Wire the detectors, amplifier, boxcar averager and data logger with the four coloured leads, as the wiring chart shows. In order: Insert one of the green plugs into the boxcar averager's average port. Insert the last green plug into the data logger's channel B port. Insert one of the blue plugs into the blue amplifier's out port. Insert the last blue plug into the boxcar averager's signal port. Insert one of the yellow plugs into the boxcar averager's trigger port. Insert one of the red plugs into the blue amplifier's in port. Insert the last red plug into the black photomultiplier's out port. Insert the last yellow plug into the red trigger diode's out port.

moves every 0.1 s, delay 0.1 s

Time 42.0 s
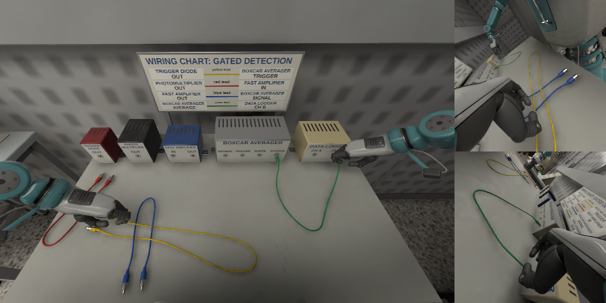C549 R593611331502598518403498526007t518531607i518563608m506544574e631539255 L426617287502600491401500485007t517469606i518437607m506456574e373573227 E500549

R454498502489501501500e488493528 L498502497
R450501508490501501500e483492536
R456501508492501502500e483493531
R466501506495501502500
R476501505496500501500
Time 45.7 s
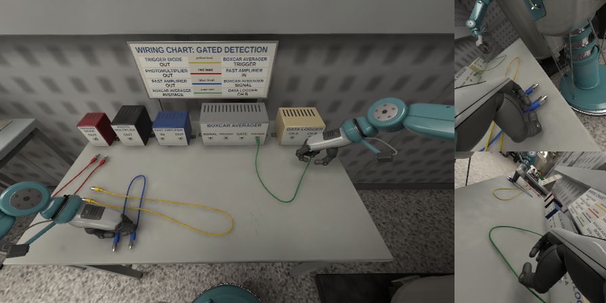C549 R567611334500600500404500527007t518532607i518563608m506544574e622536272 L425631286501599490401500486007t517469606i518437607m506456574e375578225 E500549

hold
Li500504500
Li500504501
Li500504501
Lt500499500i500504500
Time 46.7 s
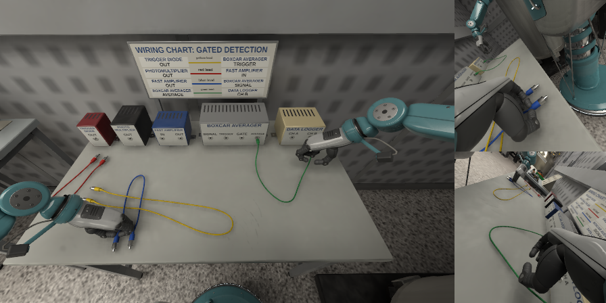C549 R567611334500600500404500527007t518532607i518563608m506544574e622536272 L425631286501599490401500486000t518464606i519446607m506456573e375578225 E500549

L500489500m500500497
L500479501t501494497i501506497m500500497
L501471501t501496499i501504499m500500497
L503469504t500497499i500503499m500500497
L505474509m500500497
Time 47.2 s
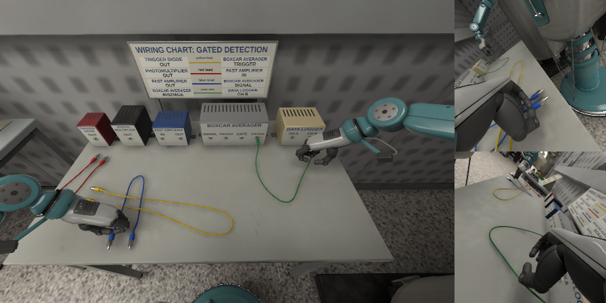C549 R567611334500600500404500527007t518532607i518563608m506544574e622536272 L426621286501599490401500486000t518463606i519446608m507456568e373574227 E500549

L504483509i501504498m500500497
L502492505m500500497
hold
hold
hold
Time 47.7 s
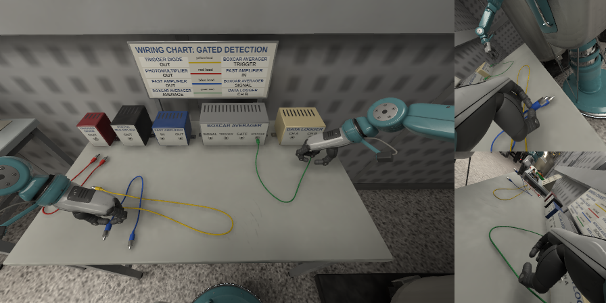C549 R567611334500600500404500527007t518532607i518563608m506544574e622536272 L427615289501599490401500486000t518463606i519446608m507456564e372573230 E500549

hold
hold
hold
L500501501
hold
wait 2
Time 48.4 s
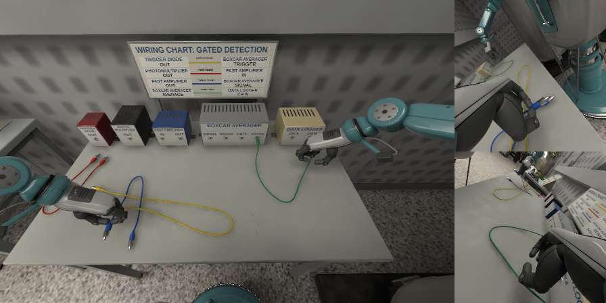C549 R567611334500600500404500527007t518532607i518563608m506544574e622536272 L427615290501599490401500486000t518463606i519446608m507456564e372573230 E500549

L498489503501495499500
L496477506501490498500
L493465508502485497500
L491456511502481497500
L489450513503478497500t501496498m500499500
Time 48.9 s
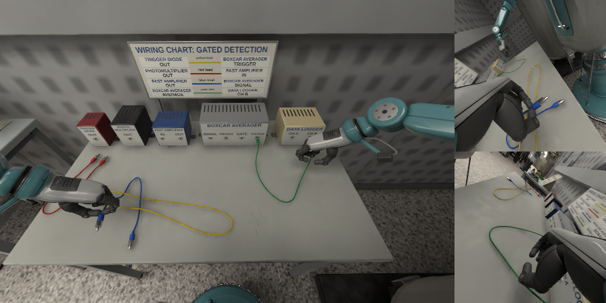C549 R567611334500600500404500527007t518532607i518563608m506544574e622536272 L425601293507600494406504465000t518463606i519446608m507456564e371570227 E500549

L487447514503477497500t501495497i501505497m500499499
L486447512504477496500t501494497i501506497
L485446512504476497500t501493497i501507496
L483447510504476498500t501492497i501508496
L482447510504477498500t501491496i501508495
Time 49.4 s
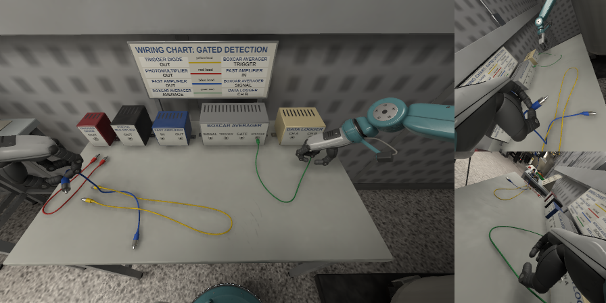C549 R567611334500600500404500527007t518532607i518563608m506544574e622536272 L417572300513599505431513429000t518463606i519447608m507455563e369566228 E500549

L481447509505476498500
L481448508505475498500
L480449506505475499500
L479449506505475500500
L478450505505476500500
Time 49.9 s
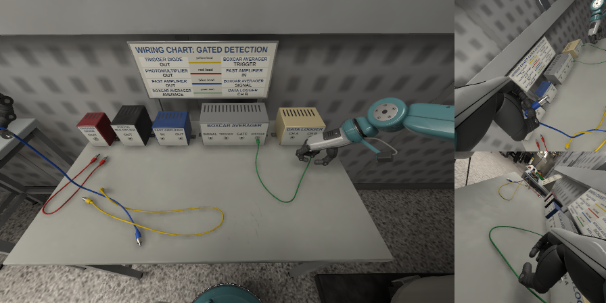C549 R567611334500600500404500527007t518532607i518563608m506544574e622536272 L406543305509598520469522407000t518462606i519447608m507455563e366553232 E500549

L478452504505477501500
L480457504504479501500
L483463504504482501500
L487472503503487501500
L491481502502491501500
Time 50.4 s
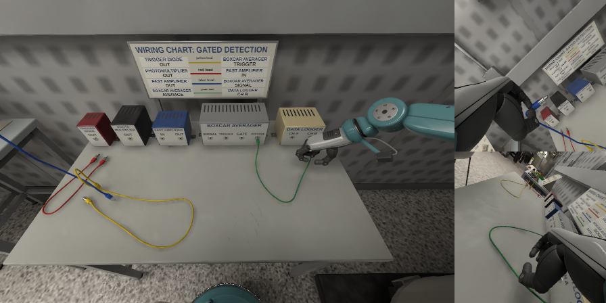C549 R567611334500600500404500527007t518532607i518563608m506544574e622536272 L396522307500596529503529404000t518462606i519447608m507455563e364536234 E500549

L495490501501495501500
hold
hold
L500500500
hold
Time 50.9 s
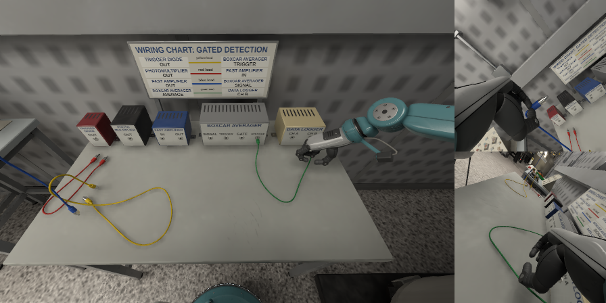C549 R567611334500600500404500527007t518532607i518563608m506544574e622536272 L394519308498596529507529405000t518462606i519447608m507455563e365534234 E500549

hold
hold
hold
hold
hold
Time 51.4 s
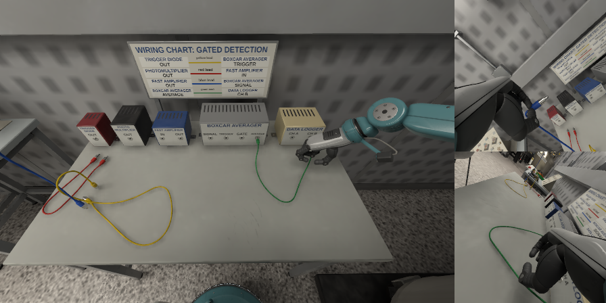C549 R567611334500600500404500527007t518532607i518563608m506544574e622536272 L394519308498596529507529405000t518462606i519447608m507455563e365534234 E500549

hold
hold
hold
hold
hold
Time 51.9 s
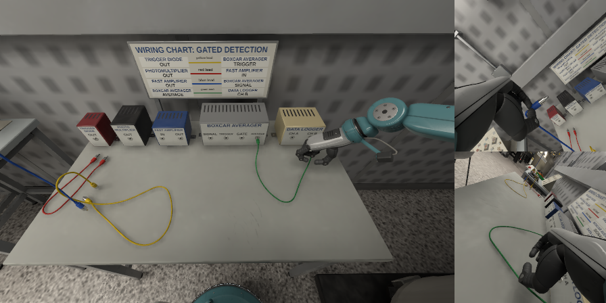C549 R567611334500600500404500527007t518532607i518563608m506544574e622536272 L394519308498596529507529405000t518462606i519447608m507455563e365534234 E500549

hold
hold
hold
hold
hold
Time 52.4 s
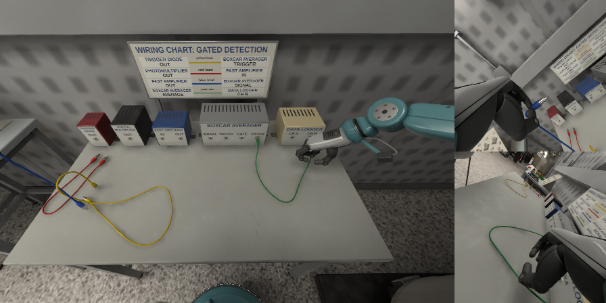C549 R567611334500600500404500527007t518532607i518563608m506544574e622536272 L394519308498596529507529405000t518462606i519447608m507455563e365534234 E500549

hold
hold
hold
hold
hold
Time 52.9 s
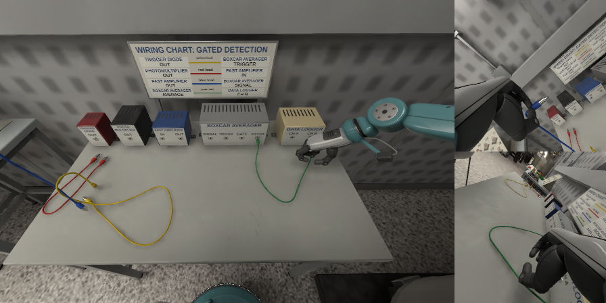C549 R567611334500600500404500527007t518532607i518563608m506544574e622536272 L394519308498596529507529405000t518462606i519447608m507455563e365534234 E500549

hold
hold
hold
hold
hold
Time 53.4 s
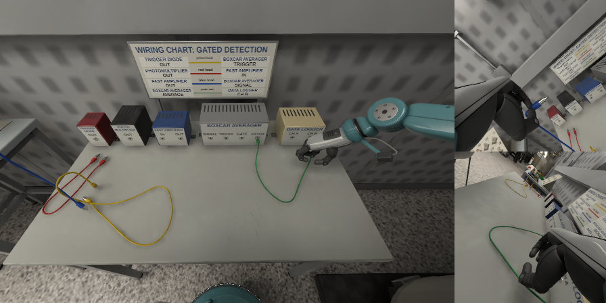C549 R567611334500600500404500527007t518532607i518563608m506544574e622536272 L394519308498596529507529405000t518462606i519447608m507455563e365534234 E500549

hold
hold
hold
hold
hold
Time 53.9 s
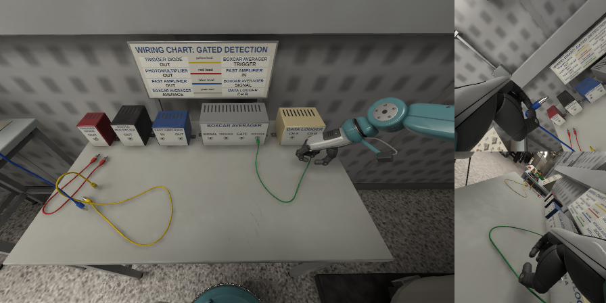C549 R567611334500600500404500527007t518532607i518563608m506544574e622536272 L394519308498596529507529405000t518462606i519447608m507455563e365534234 E500549

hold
L500491500506503500500
L500481501512506500500
L500471501518509500500
L500464502522512500500
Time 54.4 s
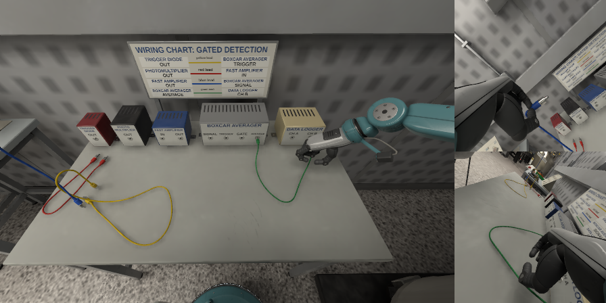C549 R567611334500600500404500527007t518532607i518563608m506544574e622536272 L395512309501590544499544410000t518462606i519447608m507455563e364537233 E500549

L500460502525513498500
L500459503526514497500
L499463503524513496500
L499468502520511496500
L499476502515508496500
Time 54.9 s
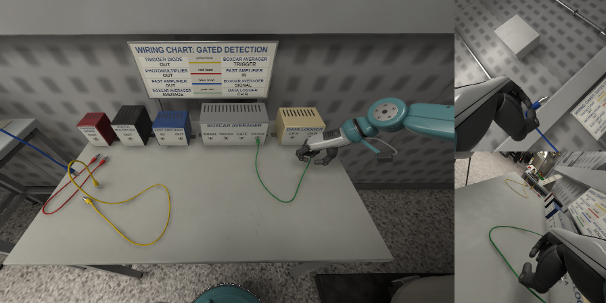C549 R567611334500600500404500527007t518532607i518563608m506544574e622536272 L395490311519563575485578439000t518462606i519447608m507455563e365544233 E500549

L499483502511506497500
L500492501506503498500
hold
hold
L500500500
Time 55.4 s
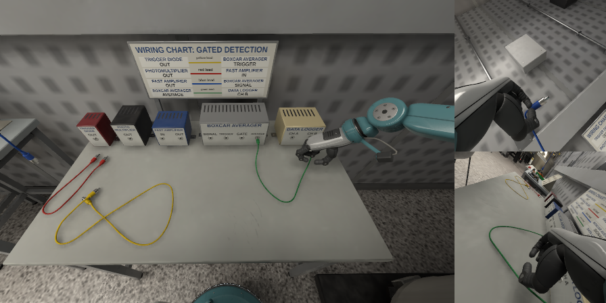C549 R567611334500600500404500527007t518532607i518563608m506544574e622536272 L395486312525554580484584448000t518462606i519447608m507455563e365545234 E500549

hold
hold
hold
hold
hold
